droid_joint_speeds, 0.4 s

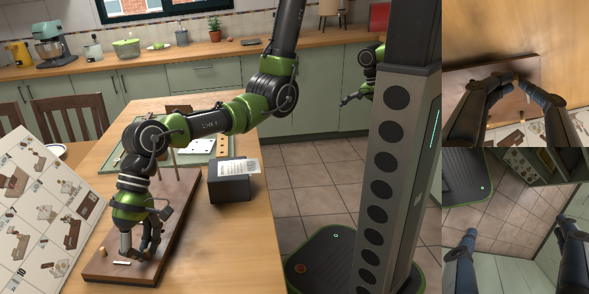R joints 3 -53 126 0 -88 0, 150 -223 856, 42 -2 -91, 91 -4 42, 126, tips 0 -75 146, 12 74 147, -12 74 147. L joints 88 13 85 -19 -61 -149, 70 762 914, 1 4 -100, -42 91 3, 6, tips 0 13 146, 12 -11 147, -12 -9 146. Torso joints 738. Base. Camera -422 892 1386, 71 -52 -47, -63 -76 -11

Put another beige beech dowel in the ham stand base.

[-0.01, 0.00, 0.00, 0.00, 0.00, 0.01, 0.00, 0.000, 0.000, 0.000, 0.000, 0.000, 0.000, 0.000, 0.000, 0.000, 0.00, 0.00, -0.01, 0.00, 0.01, 0.01, 0.97, 0.000, 0.000, 0.000, 0.000, 0.000, 0.000, 0.000, 0.000, 0.000, 0.000, 0.000, 0.000, 0.000]
